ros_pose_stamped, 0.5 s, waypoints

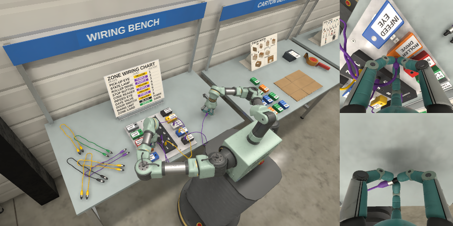R 481 -207 36, -1 0 -100, -54 -84 1, 11, tips 0 -15 131, 10 5 131, -13 7 131. L 456 352 70, 0 0 -100, 27 96 0, 8, tips 0 11 146, 10 -6 146, -12 -7 146. Base. Camera -163 764 1332, 48 -42 -77, -58 -81 9
right_pose: {position: {x: 0.4809, y: -0.2072, z: 0.0365}, orientation: {x: 0.959, y: -0.284, z: -0.003, w: 0.003}}
right_gripper: {position: 0.0115}
right_thumb: {thumb_x: 0.0000, thumb_y: -0.0153, thumb_z: 0.1310}
right_index: {index_x: 0.0098, index_y: 0.0051, index_z: 0.1305}
right_middle: {middle_x: -0.0129, middle_y: 0.0074, middle_z: 0.1310}
left_pose: {position: {x: 0.4562, y: 0.3523, z: 0.0699}, orientation: {x: -0.137, y: -0.991, z: 0.000, w: 0.001}}
left_gripper: {position: 0.0082}
left_thumb: {thumb_x: 0.0000, thumb_y: 0.0109, thumb_z: 0.1459}
left_index: {index_x: 0.0099, index_y: -0.0057, index_z: 0.1464}
left_middle: {middle_x: -0.0119, middle_y: -0.0074, middle_z: 0.1459}
base: {forward: 0.0000, left: 0.0000, turn_left: 0.000}

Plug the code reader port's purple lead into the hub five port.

right_pose: {position: {x: 0.4801, y: -0.2052, z: 0.0414}, orientation: {x: 0.956, y: -0.292, z: -0.004, w: -0.009}}
right_gripper: {position: 0.0000}
right_thumb: {thumb_x: 0.0000, thumb_y: -0.0093, thumb_z: 0.1276}
right_index: {index_x: 0.0092, index_y: 0.0045, index_z: 0.1301}
right_middle: {middle_x: -0.0079, middle_y: 0.0004, middle_z: 0.1270}
left_pose: {position: {x: 0.4563, y: 0.3529, z: 0.0716}, orientation: {x: -0.137, y: -0.991, z: -0.001, w: 0.001}}
left_gripper: {position: 0.0000}
left_thumb: {thumb_x: 0.0000, thumb_y: 0.0080, thumb_z: 0.1450}
left_index: {index_x: 0.0059, index_y: -0.0036, index_z: 0.1444}
left_middle: {middle_x: -0.0089, middle_y: -0.0053, middle_z: 0.1439}
base: {forward: -0.0001, left: 0.0002, turn_left: 0.000}
